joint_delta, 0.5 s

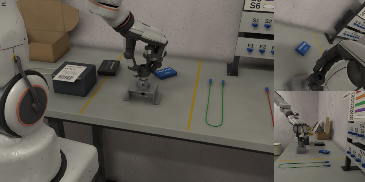R joints 6 -1 136 -71 22 83, 547 -95 971, 7 -1 -100, 82 -58 6, 34, tips 21 39 176, 34 94 178, 9 95 177, -14 61 80, -31 59 72. Torso joints 539. Camera -302 -378 1418, 81 29 -51, 34 -94 0

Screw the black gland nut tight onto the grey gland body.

R535516474727474284485t503525493i498487496m499488496r500500500l501500500
